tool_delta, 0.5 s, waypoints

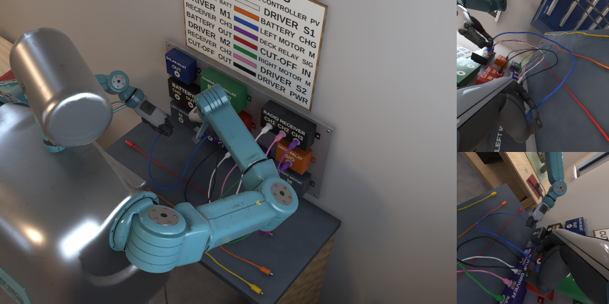R -39 1070 1023, 36 93 9, -63 17 76, 0, tips 17 36 106, 19 53 108, 7 44 67. L -193 1225 1179, 29 95 16, -82 15 56, 0, tips 17 -36 106, 19 -53 108, 7 -44 65. Base. Camera 1308, 0 74 67, 100 0 0

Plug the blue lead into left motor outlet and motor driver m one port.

R460526482493499479500t501503498i501497498m500500498 L478496513504497504501t500497499i500502499m500500501 B500500500
